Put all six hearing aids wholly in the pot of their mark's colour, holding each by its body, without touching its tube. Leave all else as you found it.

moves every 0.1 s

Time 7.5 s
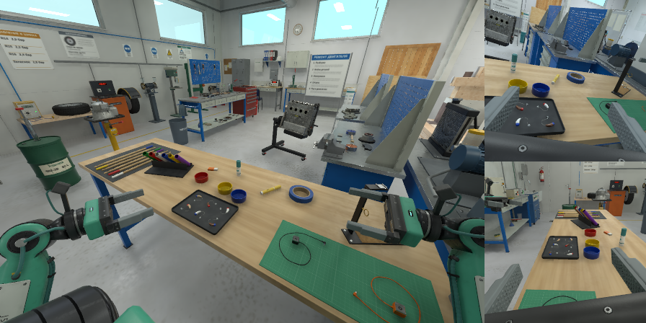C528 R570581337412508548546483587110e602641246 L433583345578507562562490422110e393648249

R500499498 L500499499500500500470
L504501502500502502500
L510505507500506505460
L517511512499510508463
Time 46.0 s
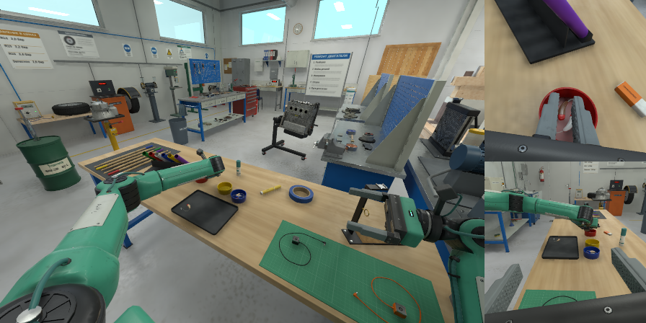C528 R570581336412508548546483587110e601641245 L439627453444557560574500568016e408583351

L504484467500499500506
L504489453500498500500
L505494446500498500500
L505499443500498500500
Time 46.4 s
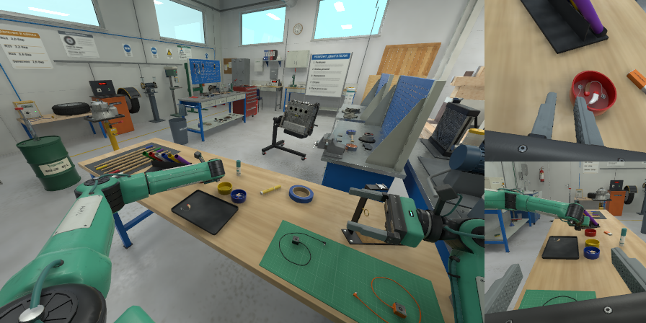C528 R570581336412508548546483587110e602641245 L441623434444557559572500569022e399581347

L505502442500498500500
L504503442499498500500
L504505442499497500500e486498491
L503507443e490498493
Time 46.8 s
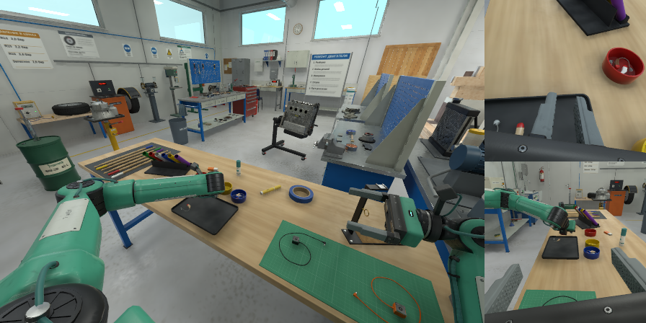C528 R570581336412508548546483587110e602641245 L443625410442557558571500571022e391581341

L501509446500498500500
L498510458499498500500
L497509472499498500500
L498506486
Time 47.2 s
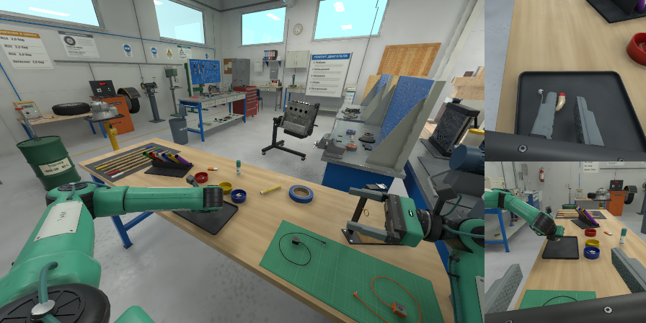C528 R570581337412508548546483587110e602641245 L442629396441558557569500572022e387581339

hold
hold
hold
L494501506
L488505512
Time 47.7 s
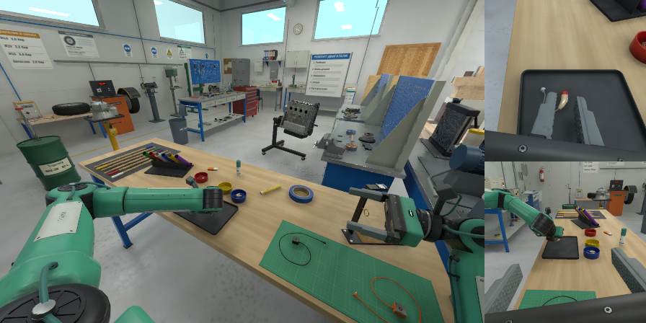C528 R570581336412508548546483587110e602641245 L441630396441558556569500572022e386581338

L488508511
L493509505
L497507501
L499504500
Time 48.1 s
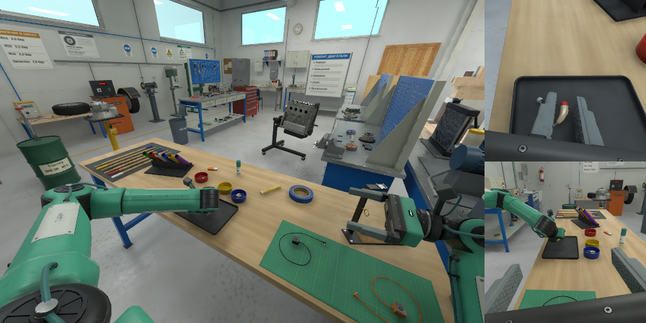C528 R570581336412508548546483587110e602641245 L438634400441558556569500572022e385581337

L501502499
L501501499
hold
hold
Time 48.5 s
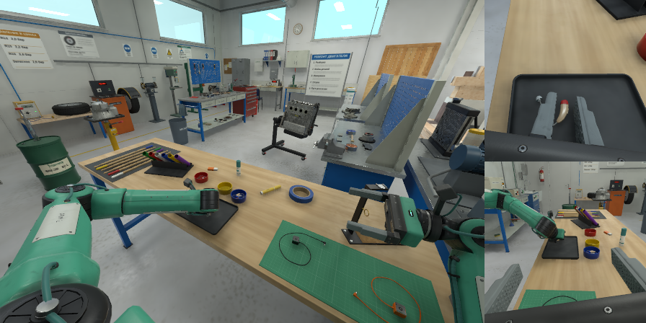C528 R570581336412508548546483587110e602641245 L438635400441558556569500572022e385581337

L500498498500500500485
hold
hold
L501499499
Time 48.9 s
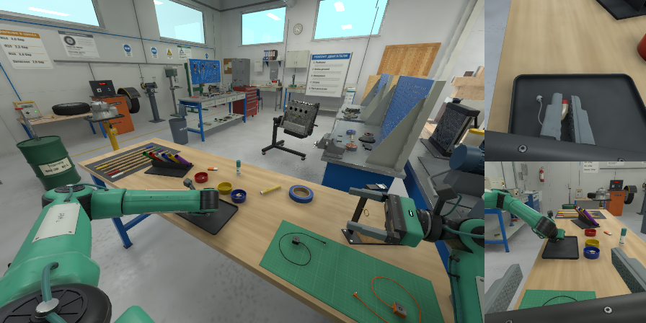C528 R570581336412508548546483587110e602641245 L438635400441558556569500572009e385581337

hold
hold
hold
L500492499
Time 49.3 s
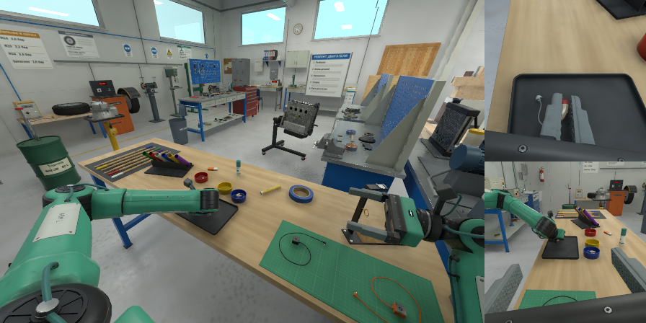C528 R570581336412508548546483587110e602641245 L438635400441558556569500572009e385581337

L500485501
L501478511
L501475523500499500500
L503479538500498500500
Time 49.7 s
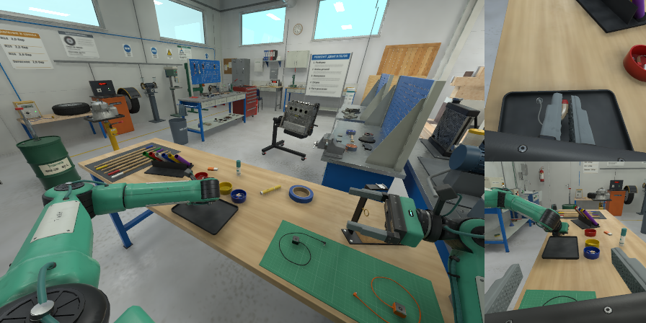C528 R570581337412508548546483587110e602641245 L438626407440558555568500573009e386580338

L504485549501498500500
L504491554501498500500e527502519
L504494554501498500500
L504496554
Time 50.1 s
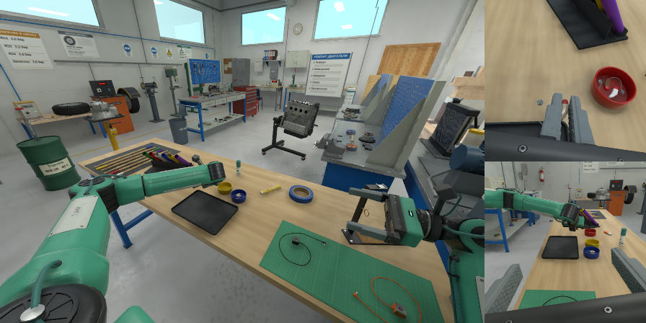C528 R570581336412508548546483587110e602641245 L439623430439558553566500575009e396581345

L504499554500499500500
L504501554500498501500
L504503551
L504504539501499500500
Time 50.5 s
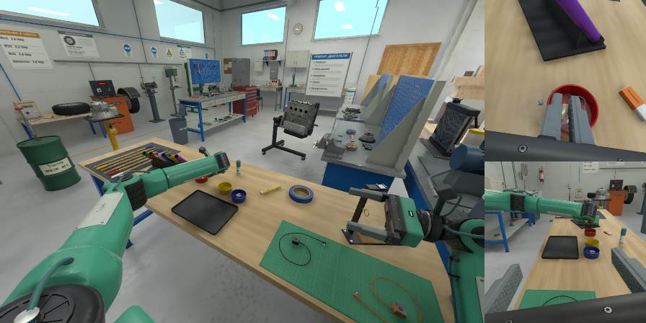C528 R570581336412508548546483587110e601641245 L440624452437558551564501577009e412583353

L502504525
L501502511
hold
L500498499
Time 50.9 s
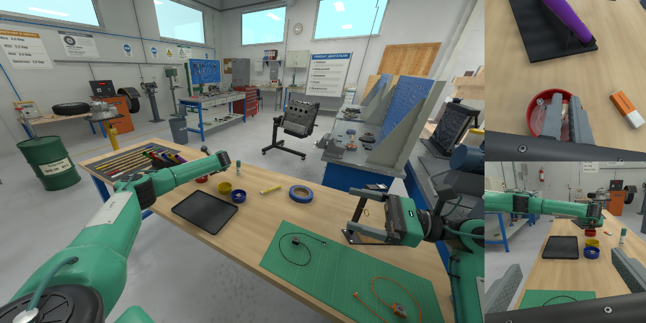C528 R570581336412508548546483587110e602641245 L441626456437558551563500577009e418584355

hold
hold
hold
L500508499e505498502
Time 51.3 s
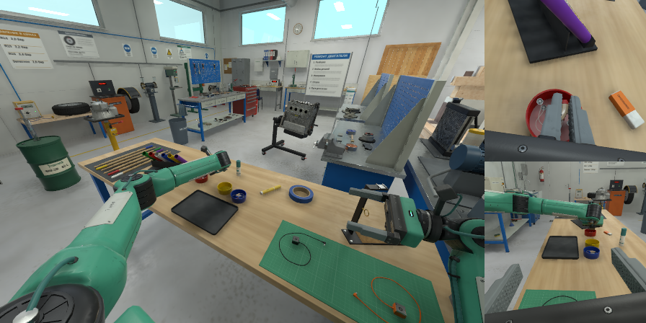C528 R570581336412508548546483587110e601641245 L441626456437558552563500577009e418584355

L500516499e506497502
L500515498
L501509498
L501504498
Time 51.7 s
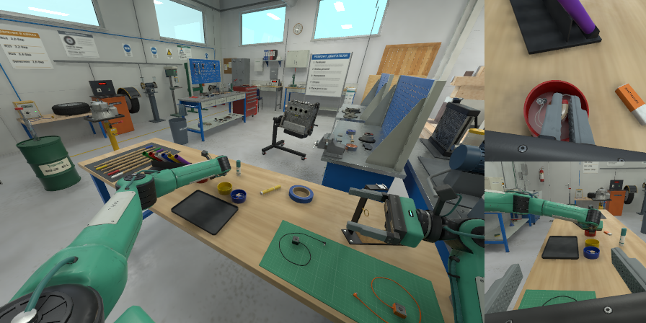C528 R570581336412508548546483587110e601641245 L441632456437558552563500577009e419584355

L500502498500500500507
hold
hold
L501498499
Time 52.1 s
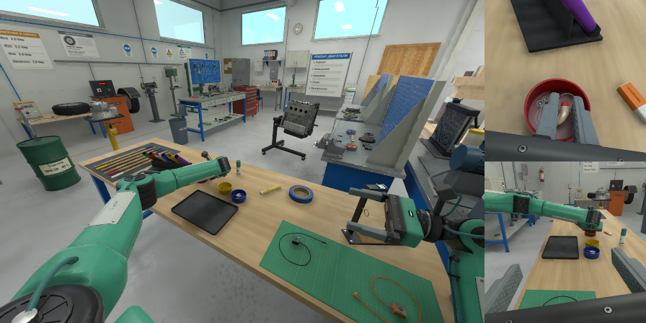C528 R570581336412508548546483587110e601641245 L441633456437558552563500577016e419584355

hold
hold
hold
hold
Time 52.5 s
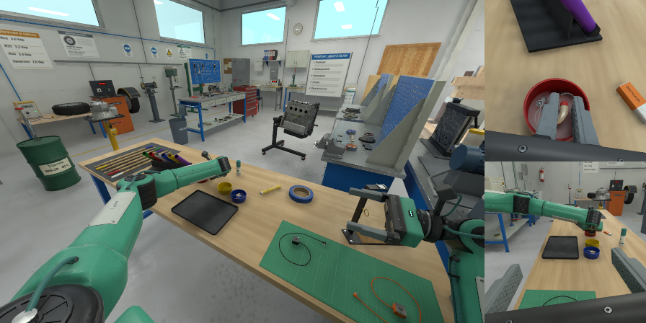C528 R570581336412508548546483587110e601641245 L441633457437558552563500577016e419584355

hold
L500497499
L500493499
L500489498
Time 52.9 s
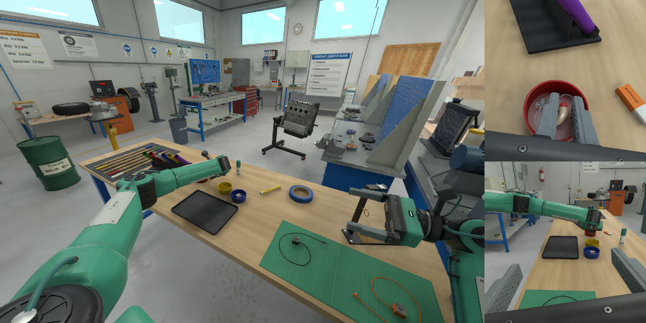C528 R570581336412508548546483587110e601641245 L441631457437558552563500577016e419584355

L500485498
L500482498501501501500
L501474496501504501500
L502466492500507500540
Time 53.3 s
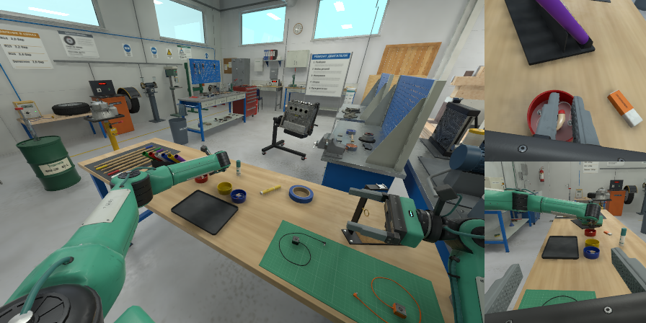C528 R570581336412508548546483587110e601641245 L441625456438557554565500576016e416581355

L505462482500509500540
L508463472500510500540
L511471464500511500540
L513480461500510500540
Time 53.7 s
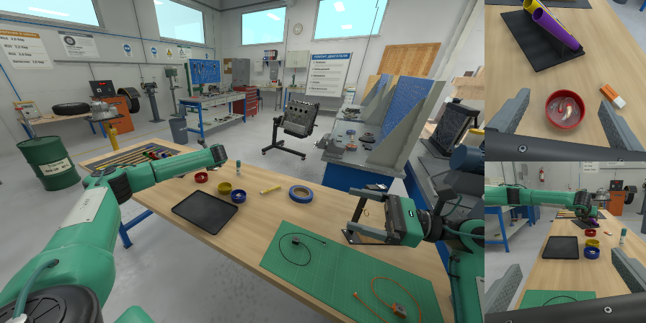C528 R570581336412508548546483587110e602641245 L444611446446557562576500565084e404576350

L512488468500508500525
L509493478500505500500
L505497489
hold
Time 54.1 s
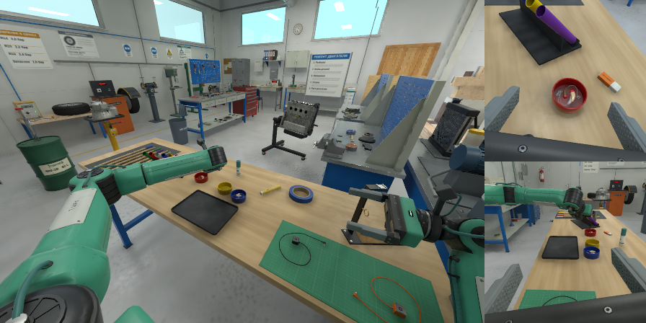C528 R570581336412508548546483587110e602641245 L448607437452557566581500559109e398574347

hold
hold
hold
hold
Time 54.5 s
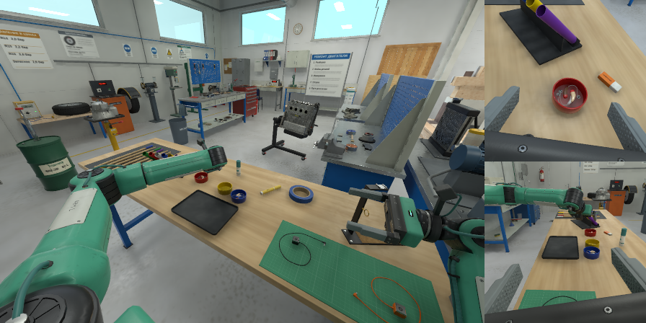C528 R570581336412508548546483587110e602641245 L448608437452557566581500559109e398575347

hold
hold
hold
hold
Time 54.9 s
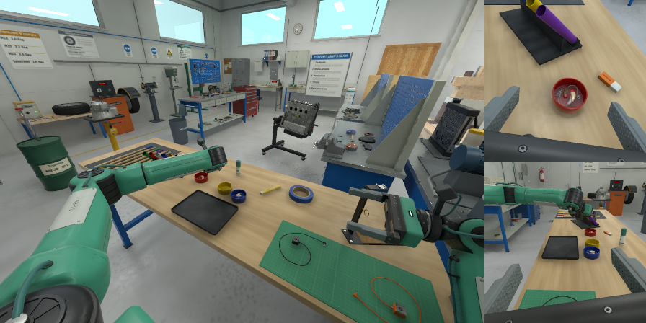C528 R570581336412508548546483587110e602641245 L448608437452557566581500559109e398574347

hold
hold
hold
hold
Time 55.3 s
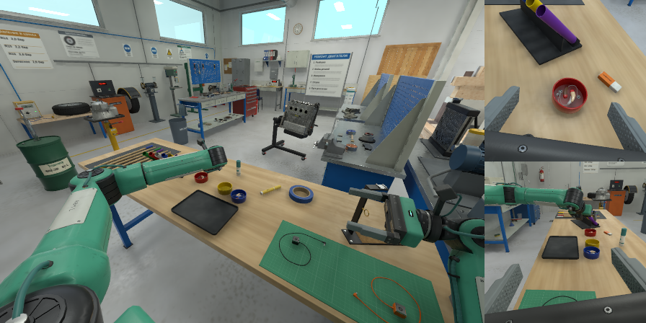C528 R570581336412508548546483587110e602641245 L448608437452557566581500559109e398574347

hold
hold
hold
hold
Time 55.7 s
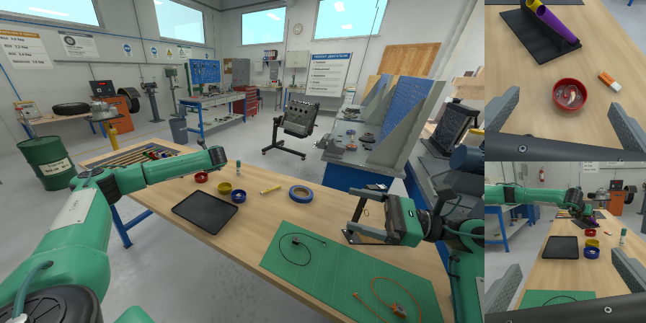C528 R570581336412508548546483587110e602641245 L448608437452557566581500559109e398574347

hold
hold
hold
hold
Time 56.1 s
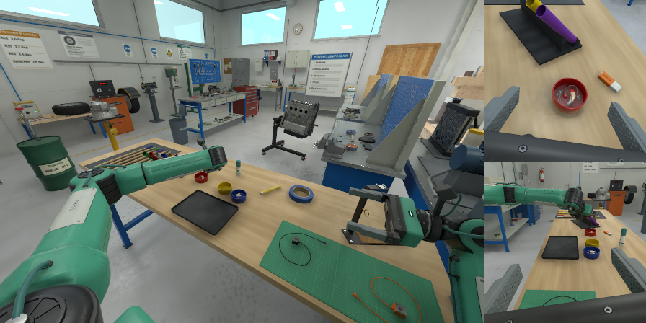C528 R570581336412508548546483587110e602641245 L448608437452557566581500559109e398574347

done
